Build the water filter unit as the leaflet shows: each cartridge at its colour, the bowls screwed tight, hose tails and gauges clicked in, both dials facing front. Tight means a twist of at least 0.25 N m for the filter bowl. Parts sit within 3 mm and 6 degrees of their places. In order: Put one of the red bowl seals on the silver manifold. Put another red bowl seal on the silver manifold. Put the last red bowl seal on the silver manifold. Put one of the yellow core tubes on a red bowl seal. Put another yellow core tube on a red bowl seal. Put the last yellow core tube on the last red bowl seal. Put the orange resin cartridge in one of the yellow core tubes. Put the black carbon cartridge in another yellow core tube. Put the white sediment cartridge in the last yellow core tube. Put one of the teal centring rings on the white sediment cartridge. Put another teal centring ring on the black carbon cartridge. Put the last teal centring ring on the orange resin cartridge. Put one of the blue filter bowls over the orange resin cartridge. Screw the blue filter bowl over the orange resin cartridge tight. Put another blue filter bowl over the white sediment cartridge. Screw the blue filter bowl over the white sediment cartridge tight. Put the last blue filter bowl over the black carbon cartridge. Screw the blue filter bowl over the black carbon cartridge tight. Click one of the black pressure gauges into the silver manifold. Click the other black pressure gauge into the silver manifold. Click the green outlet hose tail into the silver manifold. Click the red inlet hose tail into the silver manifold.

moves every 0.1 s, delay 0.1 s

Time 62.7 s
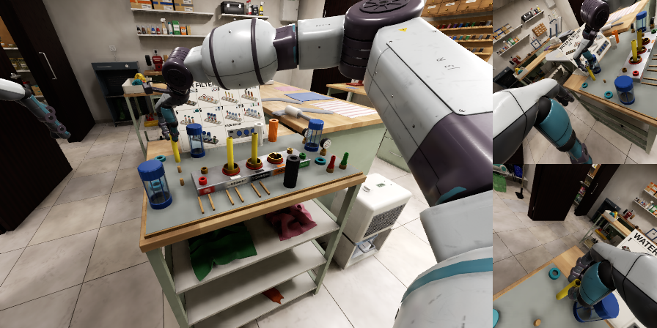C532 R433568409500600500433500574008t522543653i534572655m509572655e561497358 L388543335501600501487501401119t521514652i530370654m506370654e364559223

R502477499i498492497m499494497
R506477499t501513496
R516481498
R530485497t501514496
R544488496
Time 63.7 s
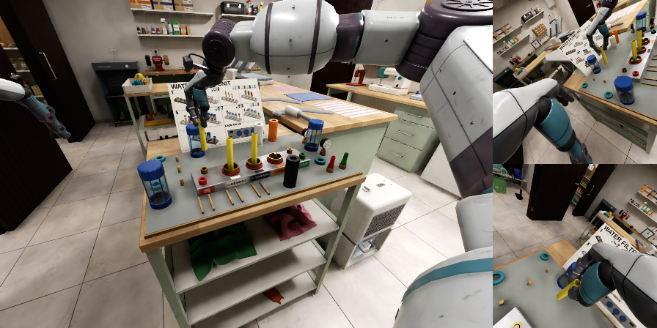C532 R467553405499600501433499574007t521544653i534572655m508571654e596501352 L388543335501600501487501401119t521514652i530370654m506370654e364559223

R556492494
R556492494
R555492494
R555493494
R555493494
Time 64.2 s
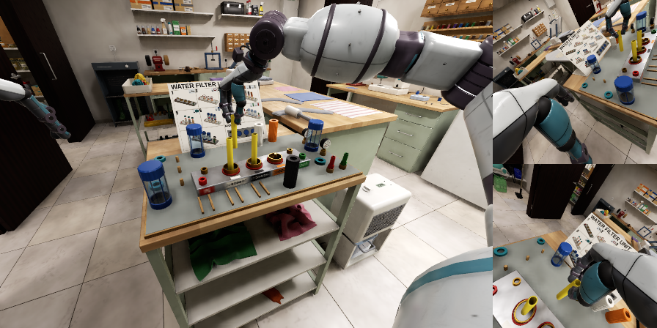C532 R498549402499600501433499574007t521544653i534572655m508571654e620516343 L388543335501600501487501401119t521514652i530370654m506370654e364559223

R555492494
R553493494
R550495494
R542499495
R532503497
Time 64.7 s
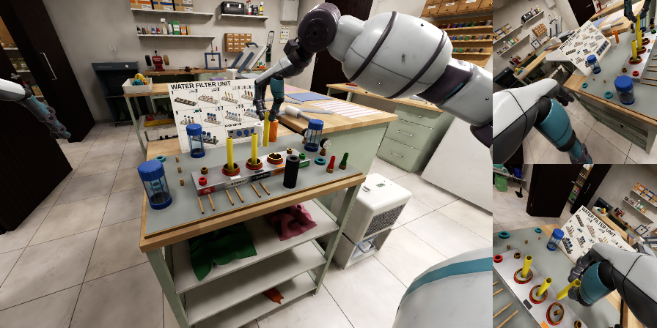C532 R521547399499600501433499574007t521544653i534572655m508571654e635535334 L388543335501600501487501401119t521514652i530370654m506370654e364559223

R520508499
R509513500
R502513500
R500508500
R500503500
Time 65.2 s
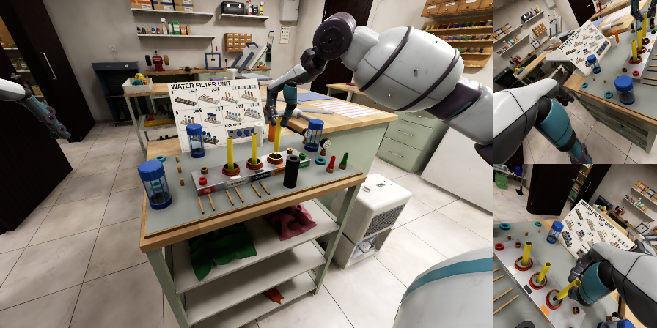C532 R526552398500600500433500574007t521544653i534572655m508571654e638542332 L388543335501600501487501401119t521514652i530370654m506370654e364559223

R500501500
R500501500
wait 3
R499503500
R498506499
R498509499
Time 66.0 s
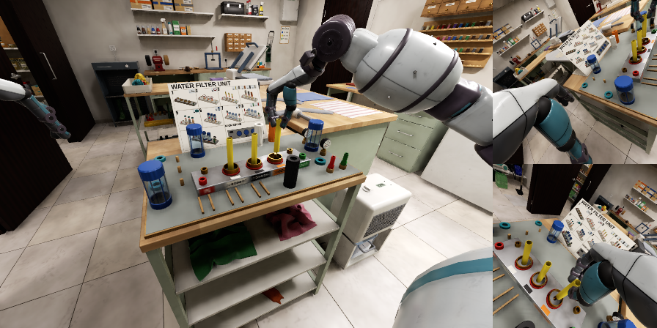C532 R526553398500600500433500574007t521544653i534572655m508571654e638542332 L388543335501600501487501401119t521514652i530370654m506370654e364559223

R499510500
R500513500
R501515500500499501500
R501513500
R501510500500500501500
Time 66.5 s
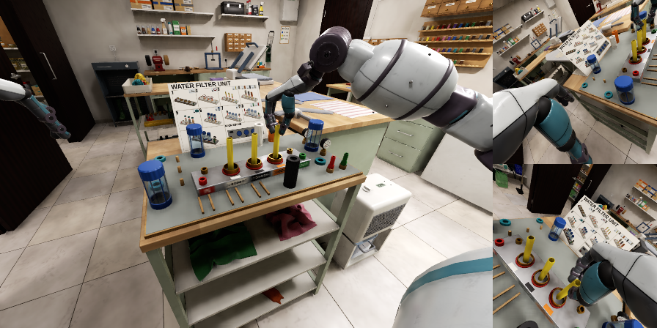C532 R526560398499600500432499574007t521544653i534572655m508571654e640546330 L388543335501600501487501401119t521514652i530370654m506370654e364559223

hold
R500502500
hold
hold
Rt501510497i499494498m500496499
Rt500503499i500498499m500499499
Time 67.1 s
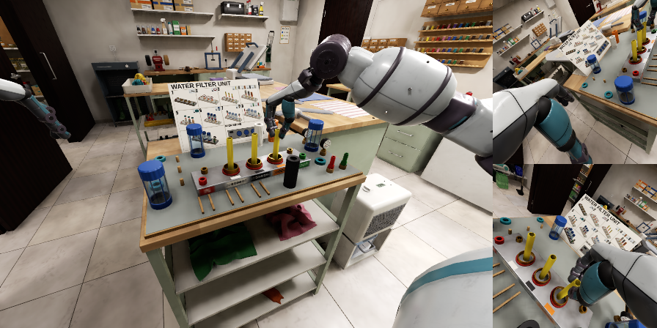C532 R526561398499600500433499574008t521544653i534572655m508571654e640547330 L388543335501600501487501401119t521514652i530370654m506370654e364559223

Rt500499500i500501500m500501500
hold
Ri499501500m500501500
Rt500499500
Rt500497500i500503500m500503500
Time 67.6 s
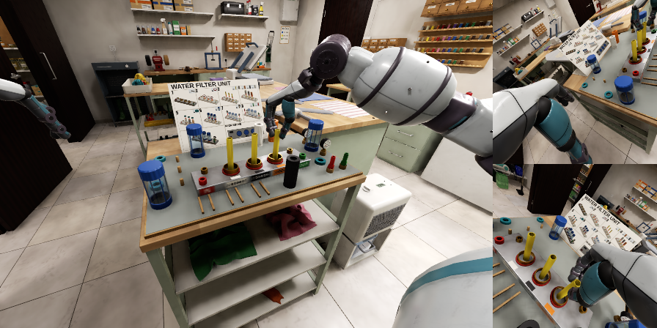C532 R526561398499600500433499574011t521542653i534574655m508573654e640547330 L388543335501600501487501401119t521514652i530370654m506370654e364559223

Rt500495500i500505500m500505500
hold
Rt500499500i500502500m500502500
R500498500t500499500m500501500
R500489500t500497500i500502500m500503500
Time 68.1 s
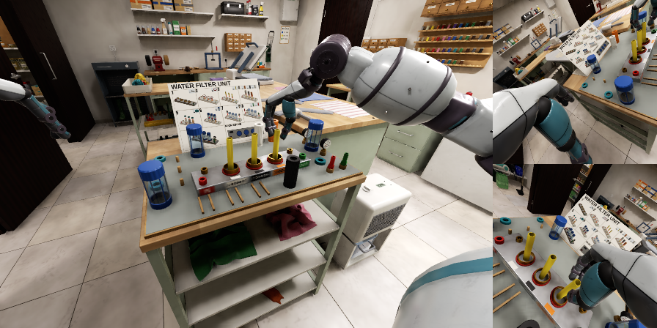C532 R526561398499600500433499574020t521537653i534579655m509578654e640547330 L388543335501600501487501401119t521514652i530370654m506370654e364559223

R500479501
R500473505
R501474512
R502481525t501497500i500504500m501504500
R503489538t501493500i500507500m501508500
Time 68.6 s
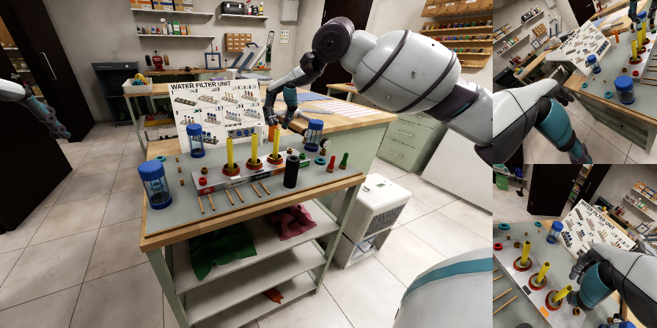C532 R526550402499600500432499574026t521534653i534581655m509581654e637539333 L388543335501600501487501401119t521514652i530370654m506370654e364559223

R504497548t500490500i500510500m500510500
R504503552t500489500i500511500m500511500
R504507554e484480512
R504507554e481482514
R505508554
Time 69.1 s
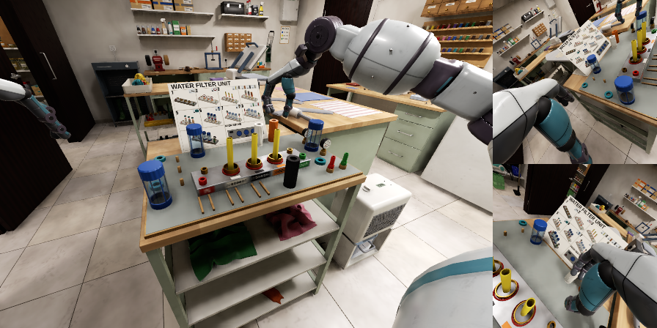C532 R528550427499600499432500574053t521522653i534595655m509595654e629527339 L388543335501600501487501401119t521514652i530370654m506370654e364559223

R505508554
R504510553
R504512550
R503517541
R503522530
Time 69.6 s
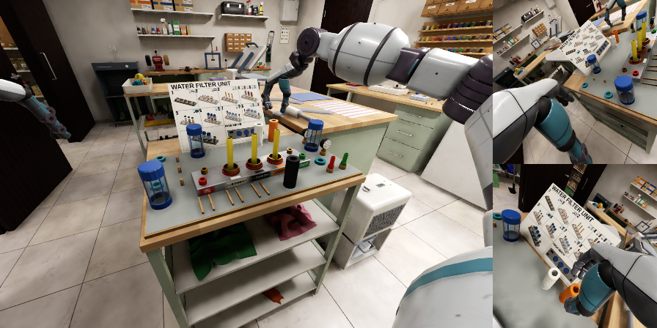C532 R531555453499600499432500574054t521521653i534595655m509596654e615518347 L388544335501600501487501401119t521514652i530370654m506370654e364559223

R502523517501501499500
R501519506
R500512501
R501506500501500500500
R500503500
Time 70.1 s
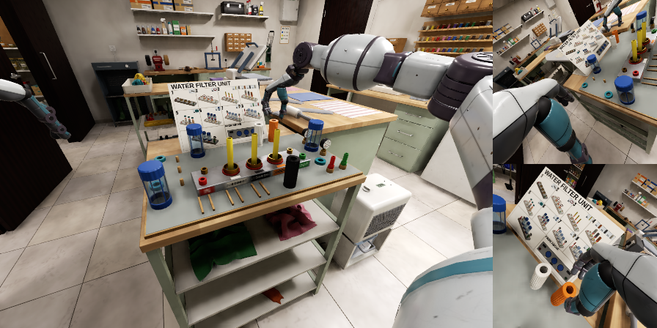C532 R531564459500600500433500574054t521521653i534595655m509596654e613519349 L388543335501600501487501401119t521514652i530370654m506370654e364559223

hold
hold
hold
R500506499t500503500i500498500m500498500
R501513499i500499500m500499500
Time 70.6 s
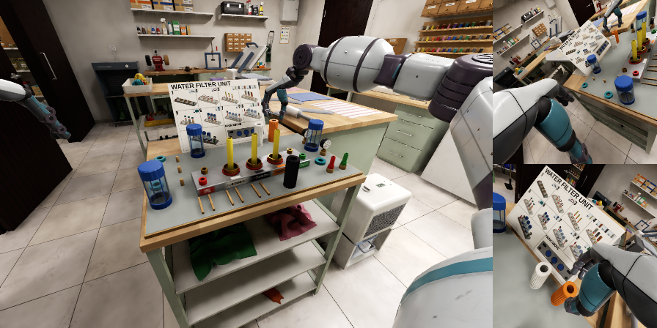C532 R531565459500600500433500574053t521521653i534595655m509595654e614519349 L388544335501600501487501401119t521513652i530370654m506370654e364559223

R501517500t500506499i500497499m500498499
R501517500t500501500i500498500m500499500
R500515500t500503500i500495500m500496500
R500512500
R500507500t500501500i500499500m500500501
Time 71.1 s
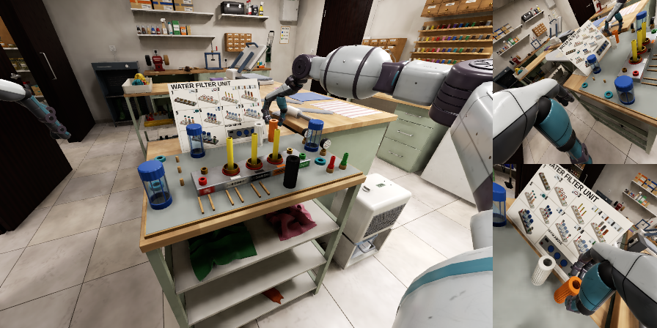C532 R531573459500600500433500574043t522527653i534589655m509591654e614521348 L388544335501600501487501401119t521514652i530370654m506370654e364559223

Rt500506499i500498499m500498499
Rt499500500i500499500m500499500
Rt500501500
Rt500505500i500496500m500497500
Rt500502500i500498500m500498500
Rt500503500i500495500m500495500
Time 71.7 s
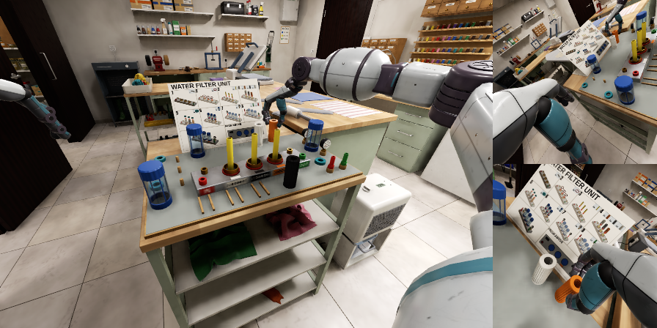C532 R531574459500600500433500574036t522531653i534586654m509588654e614522348 L388544335501600501487501401119t521514652i530370654m506370654e364559223

Rt500498500i500501500
Rt500501500i500499500m499500500
Rt501508498i499497499m500499499
Rt501515497i499493499m500496498
Rt501511498i499494499
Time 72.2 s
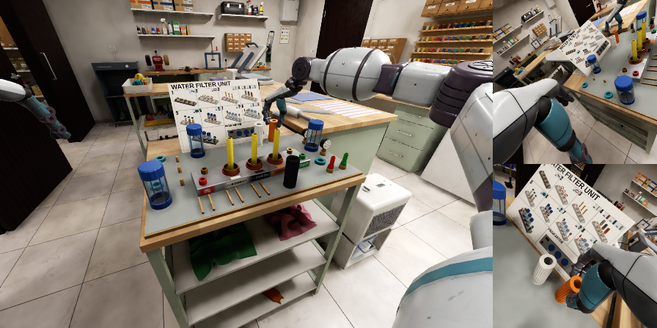C532 R531574459500600500433500574034t522532653i533585654m509587654e615522348 L388544335501600501487501401119t521514652i530370654m506370654e364559223

R500498500t500511498m500494499
R500489498i499493499
R500478495t501512497m500494498
R499467486t501513497i499493498m500493498
R498462475t502514497i499492498
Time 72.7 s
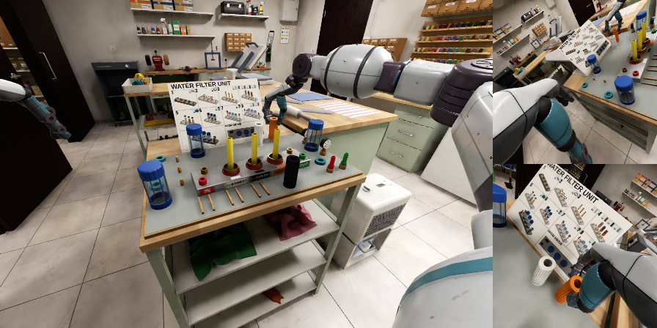C532 R531568458500600500433500574033t521532653i533585655m509586654e616520347 L388544335501600501487501401119t521514652i530370654m506370654e364559223

R497462465t502516497m499492498
R497466460t502516496i499492498
R496469457
R496471456
R496471455500499499500
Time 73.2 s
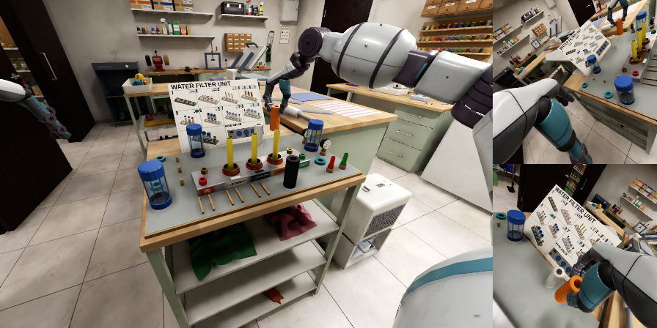C532 R530550439500600501433499574032t521533653i533584655m508586654e626523341 L388544335501600501487501401119t521514652i530370654m506370654e364559223

R496471455
R495470454
R496471455
R496472456
R496474457
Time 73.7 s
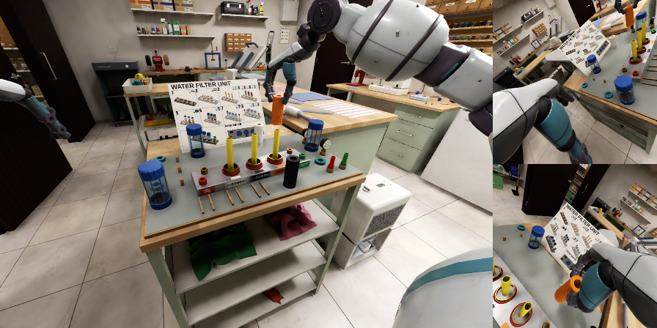C532 R528536416500600502433499574032t521533653i533584655m508586654e632526337 L388544335501600501487501401119t521514652i530370654m506370654e364559223

R496480461
R497487467
R498498476
R498507484
R499514492
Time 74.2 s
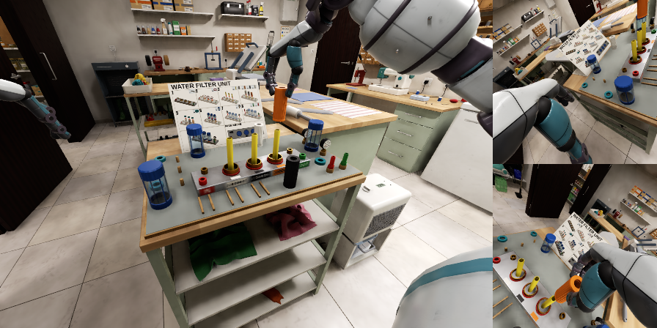C532 R526530399500600501432499574032t521533653i533584655m508586654e634529335 L388544335501600501487501401119t521514652i530370654m506370654e364559223

R499515497
R500511499
R500506499
hold
R500501500
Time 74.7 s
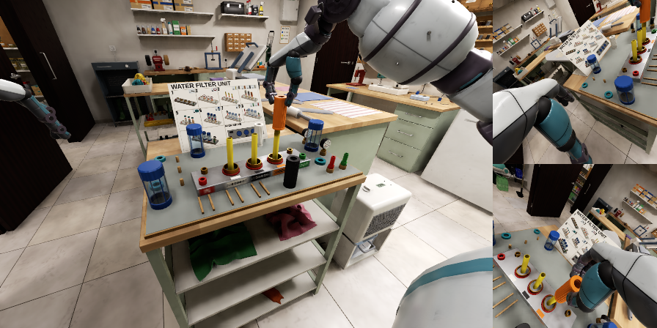C532 R526535398500600501432500574032t521533653i533584655m508586654e635532334 L388544335501600501487501401119t521514652i530370654m506370654e364559223

hold
hold
hold
R499502501
R498506502
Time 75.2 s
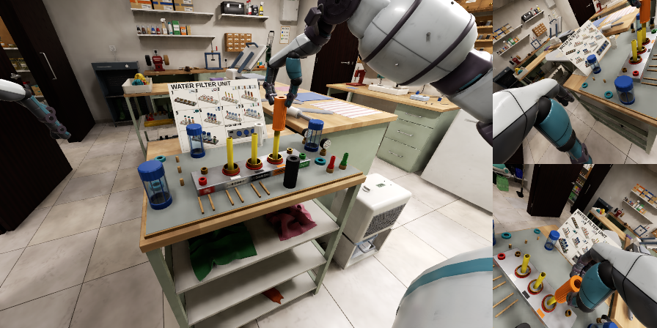C532 R526535398500600501432500574032t521533653i533584655m508586654e635532334 L388543335501600501487501401119t521514652i530370654m506370654e364559223

R498509502
R499512501
R500519500
R501526500
R501531500
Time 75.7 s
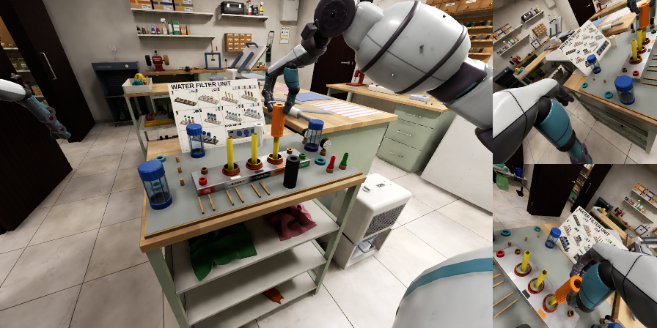C532 R525545398500600500432500574032t521533653i533584655m508586654e636537334 L388544335501600501487501401119t521514652i530370654m506370654e364559223

R500533500
R500534499501500500500
R500533499
R500529499
R500523500t501516496m500492497
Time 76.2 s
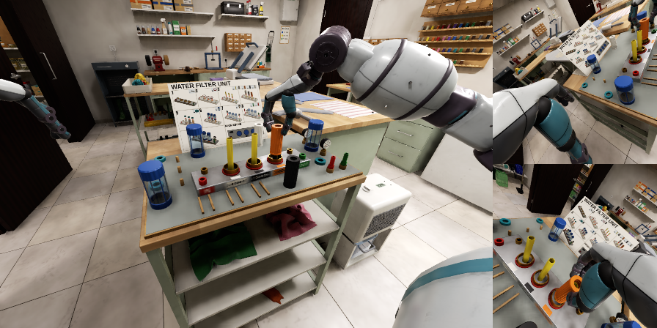C532 R525562398500600501432499574032t521533653i533585655m508586654e639546331 L388544335501600501487501401119t521513652i530370654m506370654e364559223

R500515500
R500510500
R499505500
hold
hold
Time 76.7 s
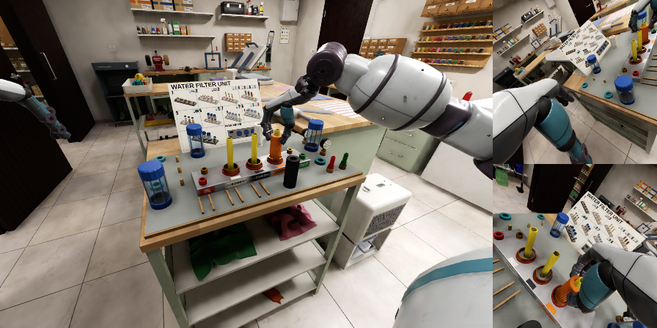C532 R525565398500600501432499574032t521533653i533584655m509586654e640548330 L388544335501600501487501401119t521514652i530370654m506370654e364559223

hold
Rt500508498i500496499m500496499
Rt501500500i500499500m500499500
Rt500499500i500501500m500501500
hold
Rt500500499i500501500m500501500
Rt500499500i500501500m500501500
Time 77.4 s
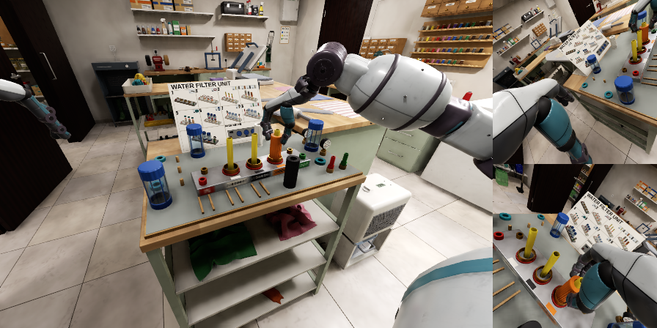C532 R525565398500600501432499574036t521530653i534586655m509588655e640548330 L388544335501600501487501401119t521514652i530370654m506370654e364559223

Rt500495500i500505500m500505500
Rt500495501m500506500
Rm500503500
Rm500499500
R500495500t501499500i500501500m500499500
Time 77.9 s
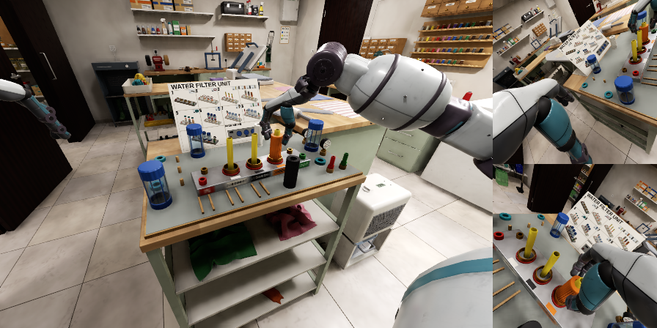C532 R525565398500600501432499574046t521525654i534591655m509592655e640548330 L388544335501600501487501401119t521514652i530370654m506370654e364559223

R500485500
R500474499
R501467498
R502469495
R504476488
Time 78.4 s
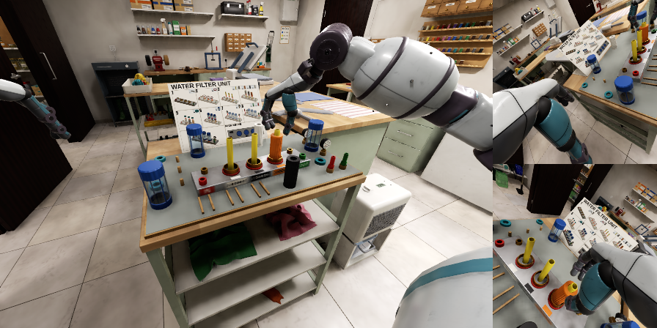C532 R526552397500600502432499574047t522525653i534592655m509592655e638543332 L388544335501600501487501401119t521514652i530370654m506370654e364559223

R508487478t500497500i500503500m500503500
R513498467499501500500t500496500e509519490
R516508461i500503500
R517516458
R514521463
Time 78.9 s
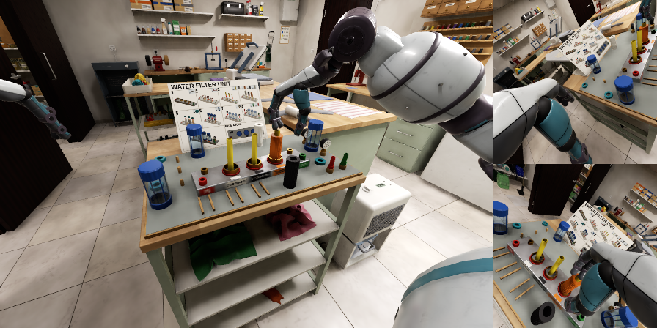C532 R532553381500600502433499574053t521521653i534595655m509595655e643555326 L388544335501600501487501401119t521514652i530370654m506370654e364559223

R510525473498500499500
R506525483
R503521492
R501515498
R500508500
